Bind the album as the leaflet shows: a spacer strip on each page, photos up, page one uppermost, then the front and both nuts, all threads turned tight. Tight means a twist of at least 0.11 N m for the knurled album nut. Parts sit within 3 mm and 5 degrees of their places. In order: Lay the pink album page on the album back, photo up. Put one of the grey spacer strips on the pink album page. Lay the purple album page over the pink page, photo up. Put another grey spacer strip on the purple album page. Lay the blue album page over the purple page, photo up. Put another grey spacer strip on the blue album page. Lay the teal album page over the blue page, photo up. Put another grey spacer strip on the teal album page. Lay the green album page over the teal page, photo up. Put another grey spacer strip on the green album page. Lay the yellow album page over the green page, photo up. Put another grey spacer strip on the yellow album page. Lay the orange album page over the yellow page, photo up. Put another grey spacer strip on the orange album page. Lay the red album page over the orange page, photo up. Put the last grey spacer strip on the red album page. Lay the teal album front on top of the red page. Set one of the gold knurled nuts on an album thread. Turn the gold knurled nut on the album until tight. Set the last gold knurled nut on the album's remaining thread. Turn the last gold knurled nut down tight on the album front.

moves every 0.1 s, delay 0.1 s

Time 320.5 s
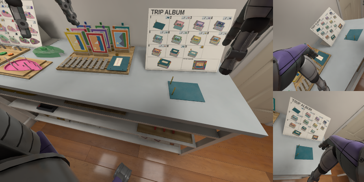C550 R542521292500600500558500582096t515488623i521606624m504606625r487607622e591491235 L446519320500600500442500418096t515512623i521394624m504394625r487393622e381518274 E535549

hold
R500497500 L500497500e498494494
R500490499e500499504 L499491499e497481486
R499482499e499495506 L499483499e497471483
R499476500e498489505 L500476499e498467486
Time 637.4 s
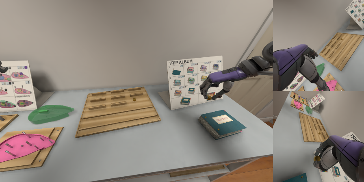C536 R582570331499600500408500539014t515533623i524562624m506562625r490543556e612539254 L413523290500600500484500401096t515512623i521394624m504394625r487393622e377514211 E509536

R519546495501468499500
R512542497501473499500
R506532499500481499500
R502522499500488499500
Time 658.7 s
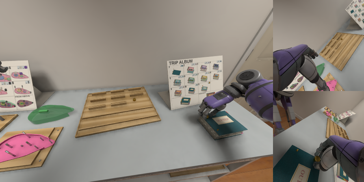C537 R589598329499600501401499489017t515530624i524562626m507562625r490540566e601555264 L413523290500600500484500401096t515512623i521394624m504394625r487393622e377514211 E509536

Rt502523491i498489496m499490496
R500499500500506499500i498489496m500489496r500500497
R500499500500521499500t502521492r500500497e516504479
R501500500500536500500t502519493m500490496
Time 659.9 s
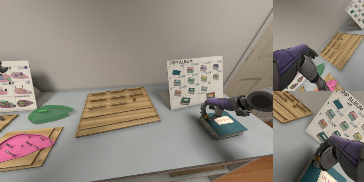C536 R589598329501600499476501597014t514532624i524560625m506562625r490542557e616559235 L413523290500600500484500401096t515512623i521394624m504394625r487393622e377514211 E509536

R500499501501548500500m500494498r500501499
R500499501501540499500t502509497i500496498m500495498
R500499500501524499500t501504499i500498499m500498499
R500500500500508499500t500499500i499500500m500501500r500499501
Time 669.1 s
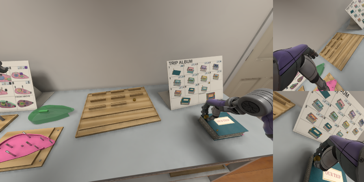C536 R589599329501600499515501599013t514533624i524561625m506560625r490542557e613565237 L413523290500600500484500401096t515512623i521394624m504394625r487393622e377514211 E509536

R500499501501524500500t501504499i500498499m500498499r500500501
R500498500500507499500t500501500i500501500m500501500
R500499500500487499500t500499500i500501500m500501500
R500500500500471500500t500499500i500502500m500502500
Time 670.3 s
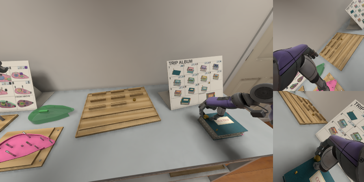C536 R589598329501600499426501567022t514528624i524566625m506565625r490541558e612562243 L413523290500600500484500401096t515512623i521394624m504394625r487393622e377514211 E509536

R499500500500450500500t501504500i499497500m501496500
R500499500500457499500
R500499500499472499500m500496500
R500500500499489499500t500501500i500501500m500499500
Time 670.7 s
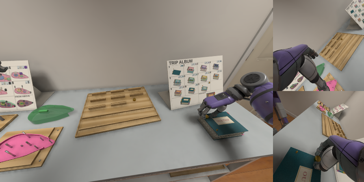C537 R589598329500600501400500500018t515531624i523564625m507563625r490540566e603557261 L413523290500600500484500401096t515512623i521394624m504394625r487393622e377514211 E509536

Rt501513496i499494498m499494497r500500498
Rt502525490i499489496m499489494r500500497
Rt503527489i498487496m499487494
R500499500t502521492i499490497m500489496r500500497
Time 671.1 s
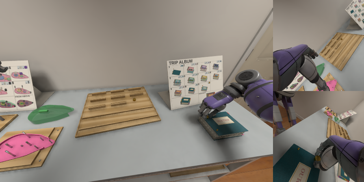C536 R589598329500600500401500490014t516534623i523562624m506562625r490541564e600556265 L413523290500600500484500401096t515512623i521394624m504394625r487393622e377514211 E509536

Rt501516494i499492498m500491497r500500497
R500498500500502500500t501516495i499493498m500492497
R500499500500515500500t500514495m500493497r500501497
R500499501500531500500t500513496i498494498
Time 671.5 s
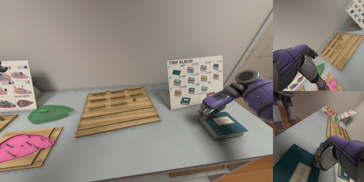C537 R589598329500600500400500491013t516534623i524562625m506562625r490541561e601556264 L413523290500600500484500401096t515512623i521394624m504394625r487393622e377514211 E509536

R501499500500544500500r500501497e526509457
R501499499501552500500t501514495
R500499498501553500500t502516495i499493498m500492497r500501498
R499499499501552501500t502516494
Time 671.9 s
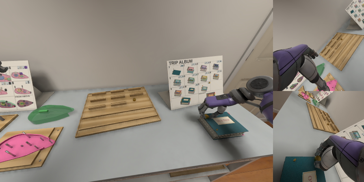C537 R589598329502600500413502549014t514533624i523562625m506562625r490542557e610560248 L413523290500600500484500401096t515512623i521394624m504394625r487393622e377514211 E509536

R498499499501552501500r500501499
R498499500501550500500t502515495e501512482
R499499500501551500500e493521494
R499499500501553500500
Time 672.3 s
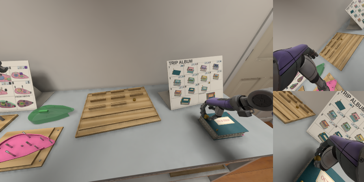C536 R589598329501600499472501596013t515534623i524562625m506562625r490543556e615562236 L413523290500600500484500401096t515512623i521394624m504394625r487393622e377514211 E509536

R500499500501550500500
R500499501501543499500t502513496i499494498m500492497
R500499501500528499500t501506498i499497499m500497498
Rt500499500i500501500m500501500
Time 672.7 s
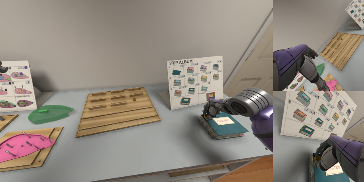C536 R589598329500600500542500591014t515534624i524562625m506562625r490543556e610569240 L413523290500600500484500401096t515512623i521394624m504394625r487393622e377514211 E509536

R500499500500491499500
R500499500500473499500t500499500i500502500m500501500
R500500499500460500500t500499500i500502500m500502500
R501501499499450501500t500498500i500502500m500502500
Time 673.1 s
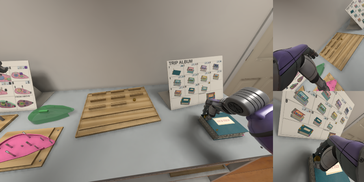C537 R589598329501600500534500594018t515531624i524564625m506564625r490543556e611568239 L413523290500600500484500401096t515512623i521394624m504394625r487393622e377514211 E509536

R501500500499447501500i500501500
R501499501500447501500i500499500
R501500501500447501500t500498500i500500501m500501500r500499504
R501500501500446501500i500501500r500499505
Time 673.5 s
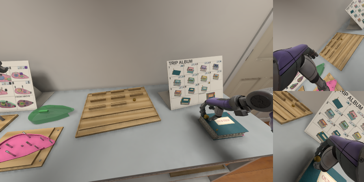C536 R589598329501600499460501592021t515530624i524565625m506566625r490543556e614563237 L413523290500600500484500401096t515512623i521394624m504394625r487393622e377514211 E509536

R500500501500446501500r500499505
R500500501500445500500t500499501i500499500m500499500r500498507
R499500500500450500500t500503501i500496501m500495500
R499500500500455500500t501504500i500496500
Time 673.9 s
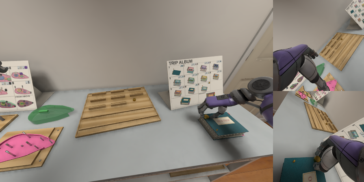C537 R589598329500600500406500534024t514528624i524566625m506567625r490541562e607562253 L413523290500600500484500401096t515512623i521394624m504394625r487393622e377514211 E509536

R500500500499470499500t501503500i500499500m500499500
R500500500499487499500t501509497i499496498m500497498r500500499
R500501500499507499500t501516495i499493498m500494497r500500497
R500500499500525499500t501520493i499491497m500492496
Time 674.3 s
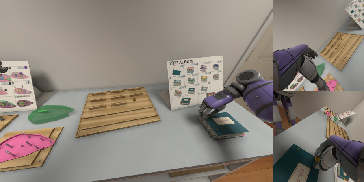C537 R589598329500600500401500490017t515530624i524562625m506563625r490540566e600557265 L413523290500600500484500401096t515512623i521394624m504394625r487393622e377514211 E509536

R500500499500540499500t502521492i499490496m500490496r500500497
R500500499500549500500t503521492i498489496r500500497e526512454
R500500499500554500500i498490497
R500499499501556500500t504520493r500500497
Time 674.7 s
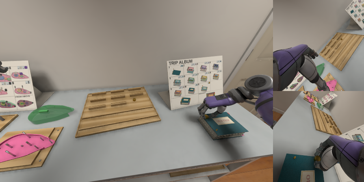C537 R589598329501600500409501541013t514533623i524561625m506562624r490540562e608562251 L413523290500600500484500401096t515512623i521394624m504394625r487393622e377514211 E509536

R500499499501554500500t504519493r500501497
R499500499501553501500t504518494i498490497m499491496e506507476
R499500500501553501500t504516495i498491497r500501498
R499500500501554500500t504515495i498492497m499492497r500501498
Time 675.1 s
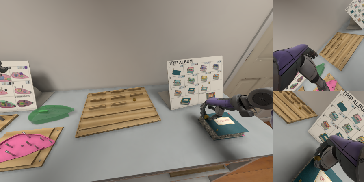C536 R589598329501600499467501594014t514533624i524561625m506562625r490541558e614564236 L413523290500600500484500401096t515512623i521394624m504394625r487393622e377514211 E509536

R499500500501551499500m500493497
R500499501501545499500t503514495r500501499
R500499501501532499500t501507498i499496499m500497499
R500499500500515499500t500499500i500500501m500499500r500499501
